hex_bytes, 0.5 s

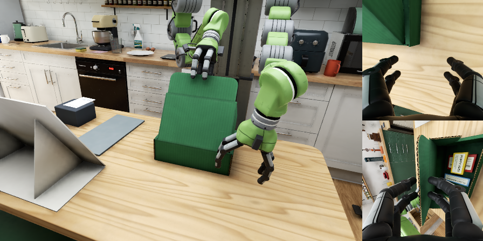R 64 188 690, -24 64 -73, 19 77 61, 22, tips 18 -19 147, 18 19 147, -18 19 147, -18 -19 147. L 171 374 491, -18 97 14, 94 21 -27, 100, tips 18 58 147, 18 -58 146, -18 -58 147, -18 58 147. Base. Camera 1309, 1 44 90, 100 -3 0

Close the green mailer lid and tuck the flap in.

800800800800800800F9580089080080078E801800791806800870800800804800800800800351800800800800800800800800800800800800800800800
